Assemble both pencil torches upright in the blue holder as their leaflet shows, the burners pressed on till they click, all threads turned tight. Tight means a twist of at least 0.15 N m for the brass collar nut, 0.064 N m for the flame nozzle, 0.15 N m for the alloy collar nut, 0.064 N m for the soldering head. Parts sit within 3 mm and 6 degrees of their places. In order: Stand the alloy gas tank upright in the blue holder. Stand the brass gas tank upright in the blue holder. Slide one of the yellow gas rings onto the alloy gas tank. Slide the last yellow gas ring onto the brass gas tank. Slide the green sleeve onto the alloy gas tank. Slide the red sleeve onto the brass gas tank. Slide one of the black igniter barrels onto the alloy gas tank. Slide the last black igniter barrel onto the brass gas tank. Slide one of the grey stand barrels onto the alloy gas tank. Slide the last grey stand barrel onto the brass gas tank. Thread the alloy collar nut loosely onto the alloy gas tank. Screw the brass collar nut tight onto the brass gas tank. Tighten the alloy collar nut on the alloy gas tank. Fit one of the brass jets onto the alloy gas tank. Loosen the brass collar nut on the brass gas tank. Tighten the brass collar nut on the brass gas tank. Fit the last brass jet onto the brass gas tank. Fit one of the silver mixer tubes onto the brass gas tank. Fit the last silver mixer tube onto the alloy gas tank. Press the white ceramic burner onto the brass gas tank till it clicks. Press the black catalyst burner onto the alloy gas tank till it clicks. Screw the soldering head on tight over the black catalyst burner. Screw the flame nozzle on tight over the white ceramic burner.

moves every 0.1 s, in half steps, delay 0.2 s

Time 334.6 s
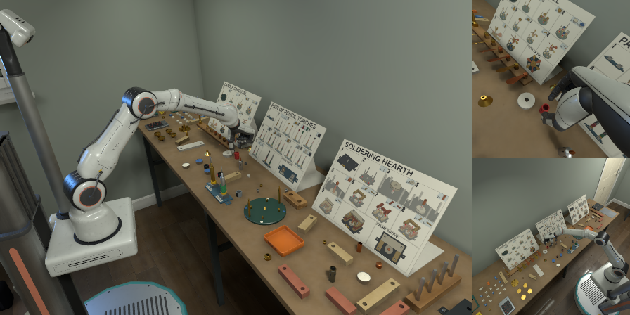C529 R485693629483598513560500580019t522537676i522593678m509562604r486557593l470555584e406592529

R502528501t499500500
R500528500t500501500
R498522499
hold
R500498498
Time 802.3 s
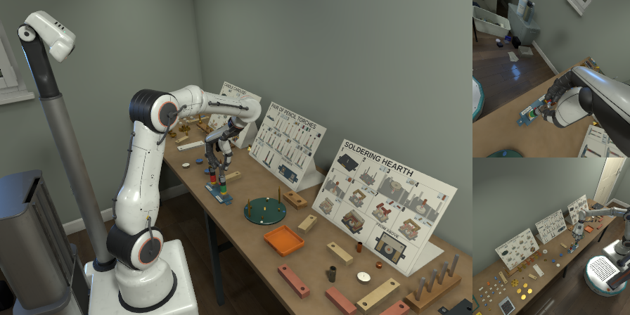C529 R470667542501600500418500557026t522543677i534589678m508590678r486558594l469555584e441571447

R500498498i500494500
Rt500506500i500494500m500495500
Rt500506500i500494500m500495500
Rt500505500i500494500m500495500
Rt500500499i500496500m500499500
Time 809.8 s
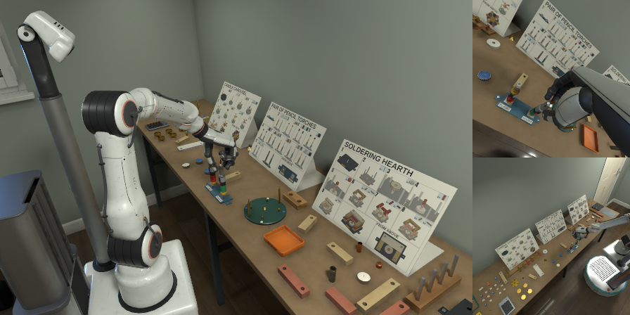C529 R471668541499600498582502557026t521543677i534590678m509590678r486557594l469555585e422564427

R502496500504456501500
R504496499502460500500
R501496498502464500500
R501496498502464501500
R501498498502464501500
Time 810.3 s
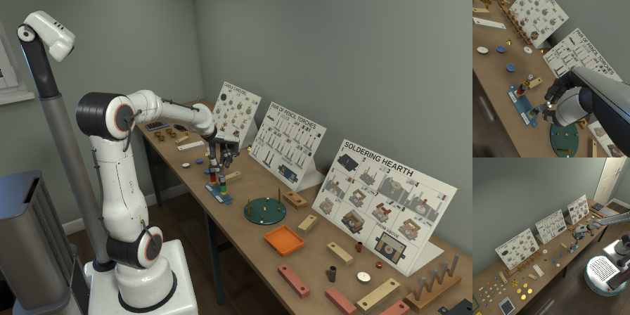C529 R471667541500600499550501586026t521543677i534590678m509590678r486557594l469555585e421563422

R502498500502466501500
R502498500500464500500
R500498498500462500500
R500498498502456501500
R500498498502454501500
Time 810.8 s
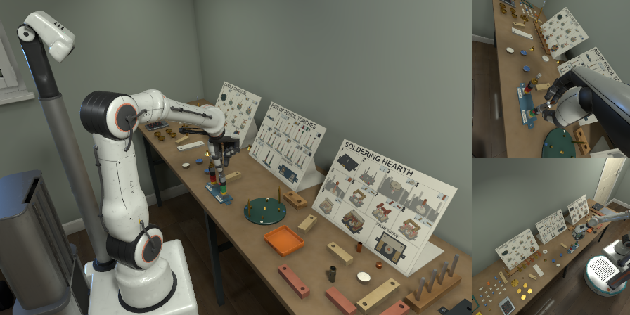C529 R471667541501600499514501599026t521543677i534590678m509590678r486557594l469555585e424564425

R500498500500452502500
R498500500500442502500
R498500500500432502500
R500500498499426502500
R500500498499422502500
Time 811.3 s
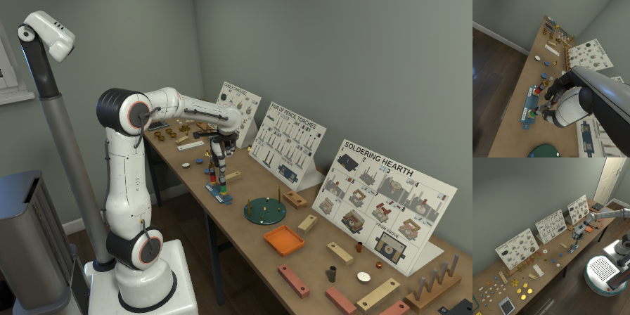C529 R470667542501600500462500593026t521543677i534590678m509590678r486557594l469555585e431565434

R500500500499428502500
R500500500499448502500
R500498498497468503500
hold
hold
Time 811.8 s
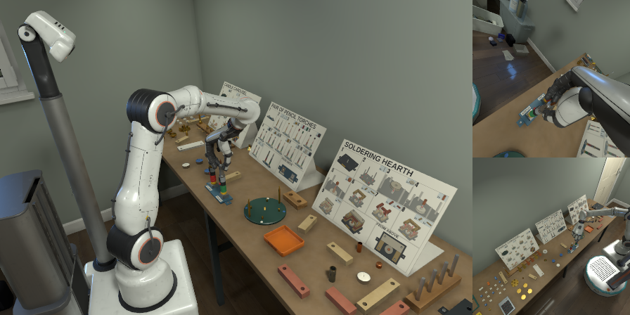C529 R470667542501600501420500561026t521543677i534590678m509590678r486557594l469555585e440570446

hold
Rt500504500i500497500m500498501
Rt500506500i500494500m500496501
Rt500506500m500495500
Rt500506500i499494500m500494500
Rt500506500i499494500m500494500
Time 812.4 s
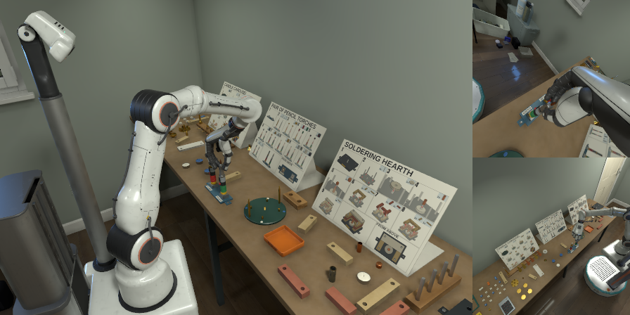C529 R470667542500600500419500558018t521547677i534586678m509587679r486557594l469555585e442571448

Rt500501500i500494500m500494500
Rt500504499i500498499m500498499l501500499
Rt501511496i499497498m500497497r500501497l501501497
Rt502517495i499496498m500496497r500500496l501501496
Rt502516495i499494498r500500496l501501496
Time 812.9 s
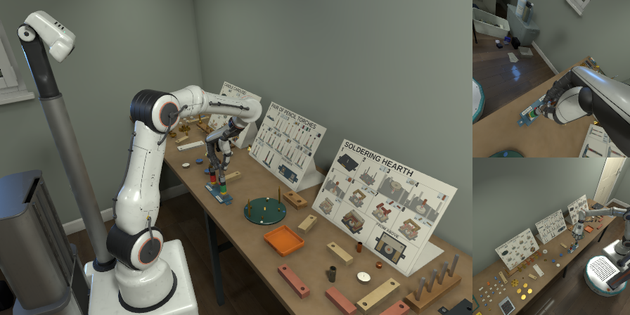C529 R470667542500600500419500558012t521549678i534581679m509582679r486557594l470555585e442571448

Ri498492497m500493497r500500496l501501496
R500498498500514500500r500500496
R500498498500534500500r500501496l500501497
R499498496502558500500r500501496l500501497
R501498494502576500500
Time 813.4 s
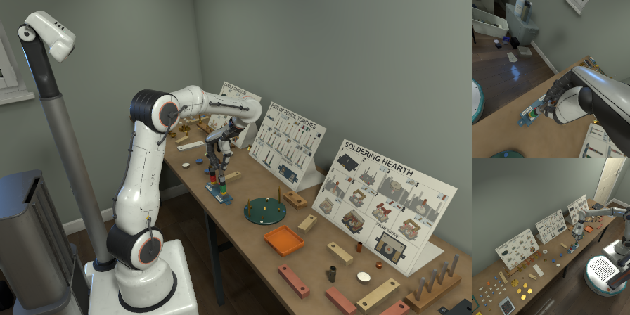C529 R470667542499600499423500564010t521552677i534582678m509583678r486557587l470557579e440570445

R501496494502578500500r499501496l500501497
R501496496501574498500
R501496498503566497500r499501497l500501497
R501496498503556497500
R499496496501550498500r500502498
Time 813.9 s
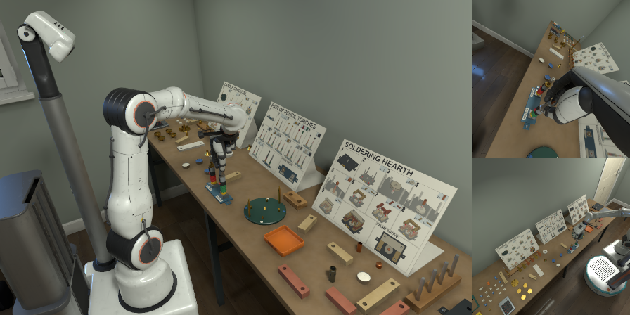C529 R471668542498600499480501598010t521551677i534582678m509583678r486558582l469559574e428564430

R499496496501546498500
R500496498501542498500
R500496498500538498500
R500496498500536498500
R501496498500534498500
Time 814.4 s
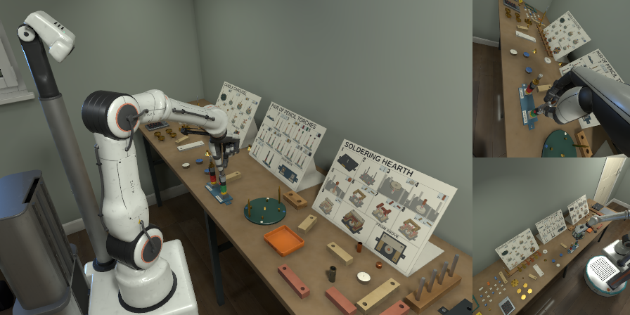C529 R471668541498600500522500598010t521551677i534582678m509583678r486560580l469559573e423563424

R500496498500534498500
R500498498500534498500
R500498498500536498500
R500498498500540498500
R500498498500542498500
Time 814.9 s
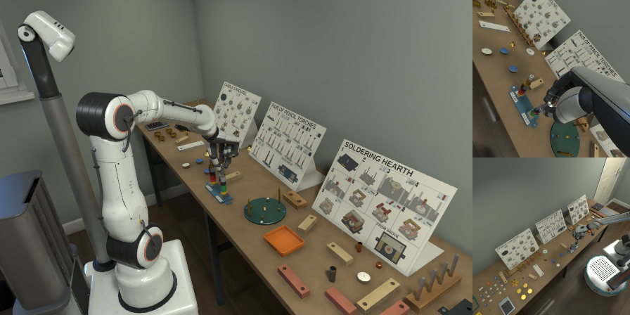C529 R471668541499600500553501585010t521551677i534582678m509583678r486560580l469559573e421563422

R500498498500544498500
R500498498498554499500
R500498498498570499500
R500498498498580500500
R499498496498586500500
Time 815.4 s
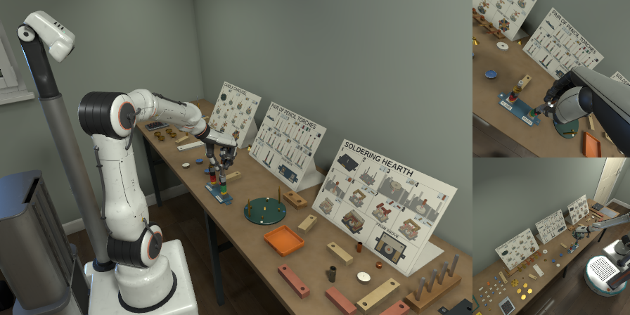C529 R471667541499600501587501549010t521551677i534582678m509583678r486560580l469559573e422564428

R498498499496592501500
R498500499496594501500
R498502499496594501500
R498502499496594501500
R498502500497592503500
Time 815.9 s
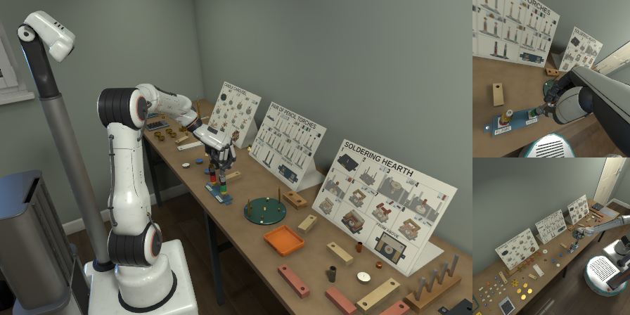C529 R471667541500600502594501466010t521551677i534582678m509583678r486560580l469559573e424570451

R498502499497596503500
R500502498497594503500
R498502499499594504500
R498502499499594504500t506514496i499495499m499491497r500501499
R498502499499594504500
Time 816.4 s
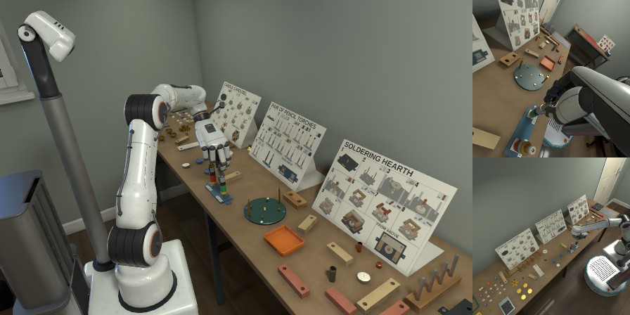C529 R470667541501600501541500409009t519552676i533580678m509584678r486560580l469559573e430580469

R498502500501594504500
R500502500501592504500t508514496m499489495
R500500498501588504500
R498500499503582503500t504514496i500501500m500488495
R498498499503576503500
